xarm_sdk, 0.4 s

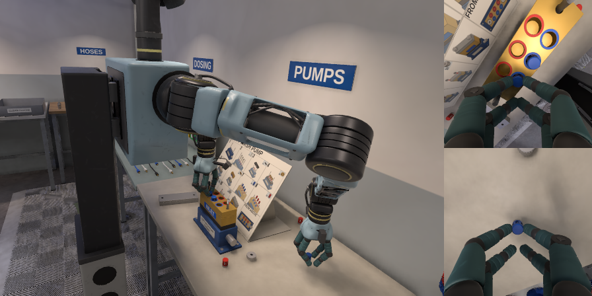R 431 -295 858, 0 0 -100, 87 -50 0, 14, tips 19 -15 131, 19 15 131, -19 10 130, -19 -10 130. L 248 47 952, 1 -1 -100, -82 -57 -1, 10, tips 19 13 130, 19 -14 130, -19 -5 128, -19 4 128. Base. Camera -144 -723 1410, 48 82 -32, 87 -49 5
right.set_servo_cartesian([431.2, -294.8, 857.6, 179.9, -0.1, 60.1])
right.set_gripper_position(106)
right.move_thumb(18.9, -15.3, 130.9)
right.move_index(18.6, 14.8, 131.5)
right.move_middle(-18.6, 10.2, 130.2)
right.move_ring(-18.6, -10.4, 129.6)
left.set_servo_cartesian([247.6, 47.4, 951.6, -179.7, -0.7, -55.0])
left.set_gripper_position(79)
left.move_thumb(19.0, 12.9, 129.5)
left.move_index(18.6, -13.6, 130.1)
left.move_middle(-18.6, -5.0, 127.9)
left.move_ring(-18.6, 4.3, 127.6)
base.move(0.0, 0.0, 0.0)

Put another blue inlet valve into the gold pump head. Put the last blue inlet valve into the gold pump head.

right.set_servo_cartesian([431.8, -295.2, 857.5, 180.0, -0.1, 60.1])
right.set_gripper_position(0)
right.move_thumb(17.9, -11.3, 130.3)
right.move_index(19.6, 9.3, 130.1)
right.move_middle(-18.6, 8.8, 129.7)
right.move_ring(-18.6, -8.7, 129.6)
left.set_servo_cartesian([247.2, 47.9, 953.9, -179.9, 0.0, -55.1])
left.set_gripper_position(110)
left.move_thumb(19.0, 16.2, 129.6)
left.move_index(18.6, -17.0, 130.2)
left.move_middle(-18.6, -8.4, 128.1)
left.move_ring(-18.6, 7.6, 127.7)
base.move(-0.1, 0.1, 0.0)
